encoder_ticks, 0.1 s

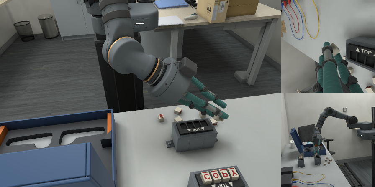R joints 17 -26 57 93 70 59 -116, 655 253 122, 15 80 -58, 66 -52 -55, 26. Torso joints 776. Camera 1015 14 490, -79 7 -61, 13 99 -5
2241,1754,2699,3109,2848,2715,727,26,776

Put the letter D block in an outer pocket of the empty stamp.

2257,1795,2772,3047,2787,2870,826,0,776
